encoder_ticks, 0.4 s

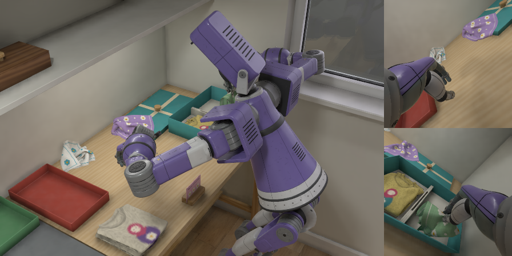R joints 118 104 -104 109 78 -40 12, 409 -491 145, 2 0 -100, 100 -4 2, 0, tips 14 35 125, 21 48 125, 6 50 127, -13 47 122. L joints 91 63 -80 121 42 -62 57, 496 195 110, 0 0 -100, -98 17 0, 26, tips 15 -26 124, 21 -68 125, 4 -67 125, -13 -68 122. Torso joints 424. Base. Camera -515 1331 1281, 44 -70 -55, -85 -53 0
3387,3234,866,3292,2940,1589,2179,0,14,35,125,21,48,125,6,50,127,-13,47,122,3081,2761,1137,3426,2530,1343,2702,26,15,-26,124,21,-68,125,4,-67,125,-13,-68,122,424,0,0,2048

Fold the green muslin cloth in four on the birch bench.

3359,3168,836,3232,2935,1631,2197,0,19,72,108,19,29,116,5,37,120,-13,48,121,3081,2761,1137,3426,2530,1344,2701,27,14,-26,124,21,-68,125,4,-68,125,-13,-68,122,424,0,0,2048
